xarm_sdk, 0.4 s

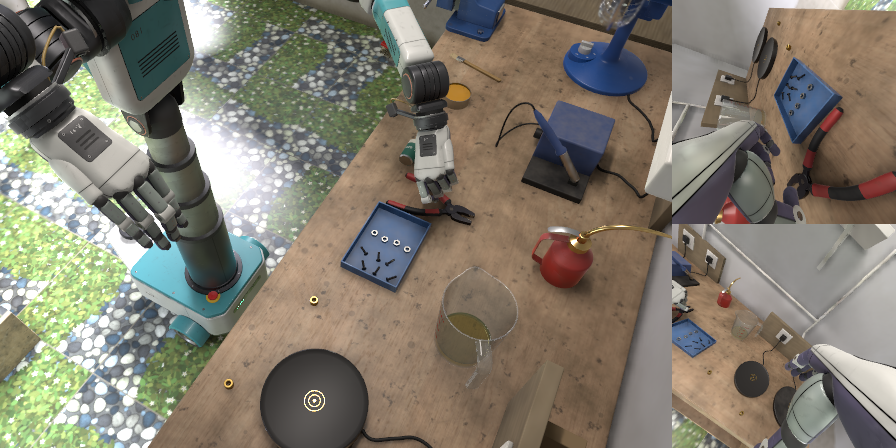R 421 -387 402, 0 0 -100, 100 0 0, 93, tips 15 -10 122, 21 103 119, 4 105 123, -13 105 119, -28 101 98. L 669 92 62, 45 16 -88, -21 98 8, 24, tips 16 -18 106, 16 -79 105, 6 -36 86, -8 -31 77, -18 -32 69. Camera 805 -608 905, -27 51 -82, 88 48 1
right.set_servo_cartesian([421.1, -387.0, 401.6, -180.0, 0.0, 90.1])
right.set_gripper_position(850)
right.move_thumb(14.8, -9.7, 122.0)
right.move_index(21.3, 103.4, 119.1)
right.move_middle(3.9, 105.1, 122.9)
right.move_ring(-12.6, 105.4, 119.5)
right.move_little(-28.4, 101.5, 98.4)
left.set_servo_cartesian([668.9, 91.7, 62.5, 175.1, 28.1, -170.3])
left.set_gripper_position(220)
left.move_thumb(15.8, -18.3, 106.1)
left.move_index(16.4, -79.0, 104.7)
left.move_middle(6.3, -35.8, 85.6)
left.move_ring(-8.4, -30.9, 77.3)
left.move_little(-17.9, -32.1, 69.0)

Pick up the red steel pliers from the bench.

right.set_servo_cartesian([421.2, -387.0, 401.5, -179.9, 0.0, 90.1])
left.set_servo_cartesian([687.4, 100.4, 51.7, 179.4, 24.1, -179.4])
left.set_gripper_position(213)
left.move_thumb(16.3, -19.2, 106.1)
left.move_index(16.4, -77.3, 105.7)
left.move_middle(6.4, -36.2, 86.5)
left.move_ring(-8.4, -30.9, 78.3)
left.move_little(-18.1, -32.8, 70.6)
